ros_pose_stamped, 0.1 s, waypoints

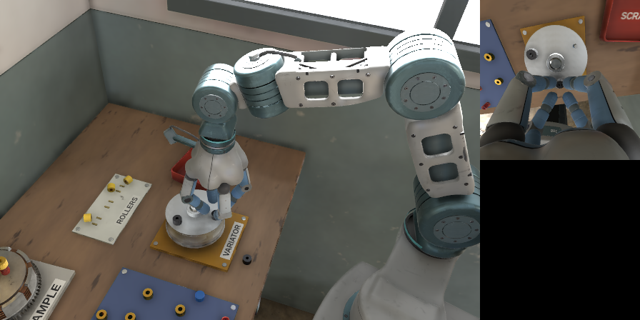R 430 -26 107, 0 0 -100, -66 -75 0, 23, tips 0 -21 157, 20 0 156, 0 20 156, -20 0 156. Camera 130 449 764, 34 -64 -69, -86 -52 5
pose: {position: {x: 0.4298, y: -0.0255, z: 0.1068}, orientation: {x: -0.935, y: 0.355, z: 0.000, w: 0.000}}
gripper: {position: 0.0225}
thumb: {thumb_x: 0.0000, thumb_y: -0.0214, thumb_z: 0.1567}
index: {index_x: 0.0203, index_y: 0.0000, index_z: 0.1562}
middle: {middle_x: 0.0000, middle_y: 0.0202, middle_z: 0.1563}
ring: {ring_x: -0.0200, ring_y: 0.0000, ring_z: 0.1562}

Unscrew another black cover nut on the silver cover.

pose: {position: {x: 0.4297, y: -0.0255, z: 0.1064}, orientation: {x: -0.935, y: 0.355, z: 0.000, w: 0.000}}
gripper: {position: 0.0203}
thumb: {thumb_x: 0.0000, thumb_y: -0.0203, thumb_z: 0.1558}
index: {index_x: 0.0198, index_y: 0.0000, index_z: 0.1557}
middle: {middle_x: 0.0000, middle_y: 0.0197, middle_z: 0.1558}
ring: {ring_x: -0.0195, ring_y: 0.0000, ring_z: 0.1557}
